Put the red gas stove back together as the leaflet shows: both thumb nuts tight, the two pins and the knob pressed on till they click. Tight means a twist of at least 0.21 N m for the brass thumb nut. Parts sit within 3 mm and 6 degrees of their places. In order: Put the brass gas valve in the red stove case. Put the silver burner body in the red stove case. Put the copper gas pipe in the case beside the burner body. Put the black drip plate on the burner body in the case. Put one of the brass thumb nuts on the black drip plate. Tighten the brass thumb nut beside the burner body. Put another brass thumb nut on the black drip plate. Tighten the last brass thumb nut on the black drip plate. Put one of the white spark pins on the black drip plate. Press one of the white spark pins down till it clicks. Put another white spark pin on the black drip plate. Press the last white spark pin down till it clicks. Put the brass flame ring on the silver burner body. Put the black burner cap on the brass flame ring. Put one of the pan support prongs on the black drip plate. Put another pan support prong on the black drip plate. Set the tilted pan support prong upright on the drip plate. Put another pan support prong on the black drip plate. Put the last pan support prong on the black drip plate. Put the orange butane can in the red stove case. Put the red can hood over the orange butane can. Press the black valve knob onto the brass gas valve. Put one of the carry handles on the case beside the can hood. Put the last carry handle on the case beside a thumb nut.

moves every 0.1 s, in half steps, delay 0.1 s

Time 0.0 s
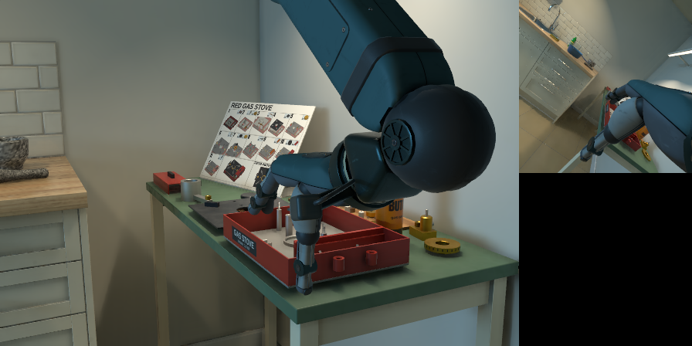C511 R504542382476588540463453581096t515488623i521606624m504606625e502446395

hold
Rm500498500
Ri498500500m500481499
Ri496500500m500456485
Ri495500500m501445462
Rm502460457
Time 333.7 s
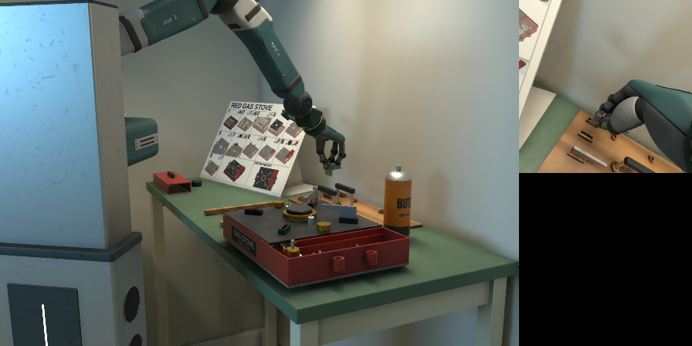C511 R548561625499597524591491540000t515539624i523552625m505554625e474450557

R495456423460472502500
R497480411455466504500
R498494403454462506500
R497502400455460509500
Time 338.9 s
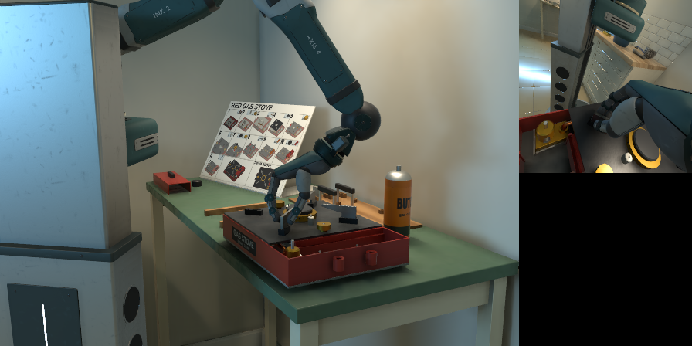C511 R511569499481595474409493542012t515533624i522560625m504560625e492453507

R503472509498498499500
R506462513
R505462512499498502500
R504472508499498502500
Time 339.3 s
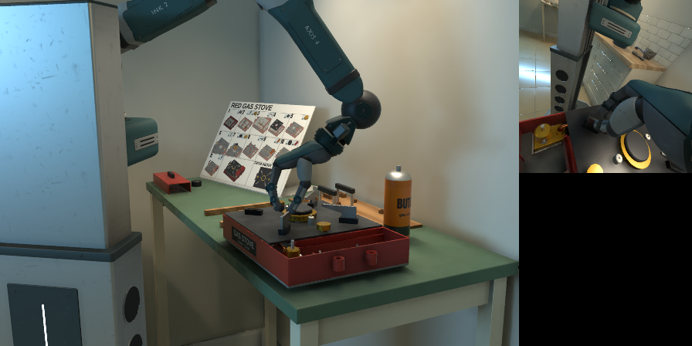C511 R512562501481594473409494541013t515533624i521561625m504560625e490450509

R501488503
R500496500
hold
R500500500
R503490505497500497500t500499500m500501500
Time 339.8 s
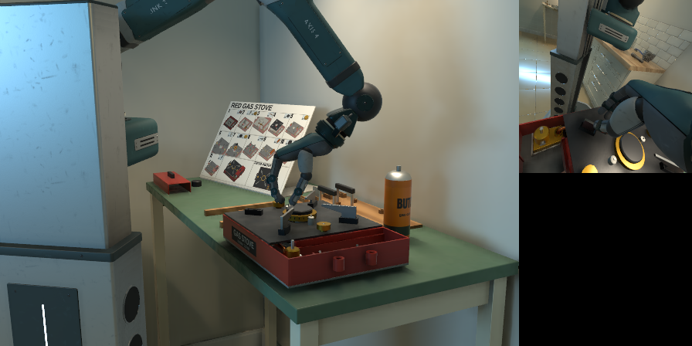C511 R512560502481594473409493540013t515533624i521561625m504560625e489448510

R506472513494502494500
R515470532482510486500
R530484558468520475500
R542498579463530465500
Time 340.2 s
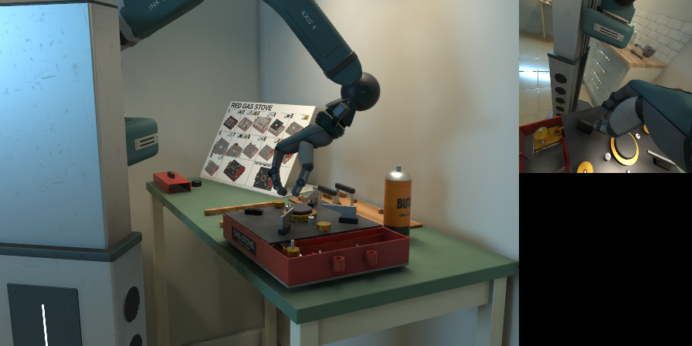C511 R514555505485593467410501543014t515532624i521561625m504561625e486444513

R548502591464538457500
R552502594467548452500
R554502593474554452500
R555502591484558453500
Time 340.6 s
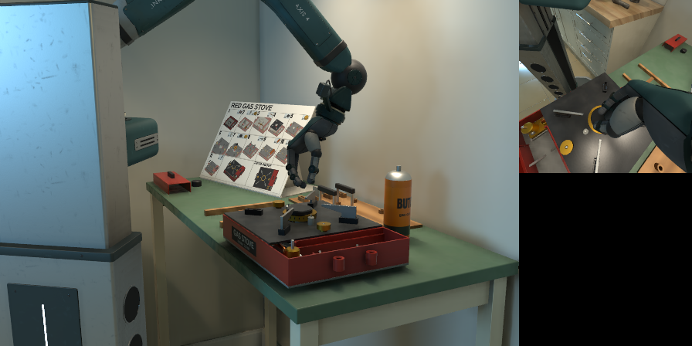C511 R525555527500581442437545563014t515532624i521561625m504561625e482441528

R550502592493560451500
R543500594498562453500
R538498598506564456500
R533498601514564458500
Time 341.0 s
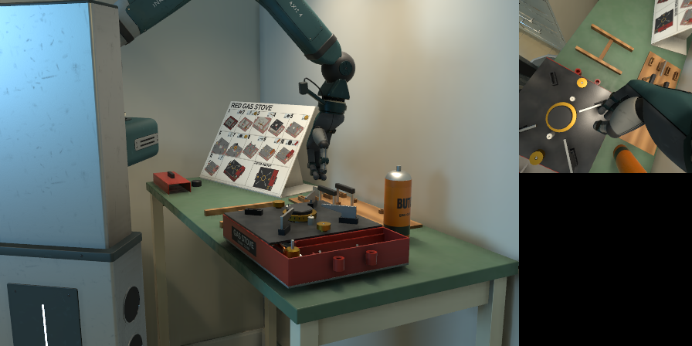C511 R534555545499578437482562577014t515532624i521561625m504561625e479440534

R526498601521562462500
R519498603525560468500
R512498605530558472500
R505498607536554474500
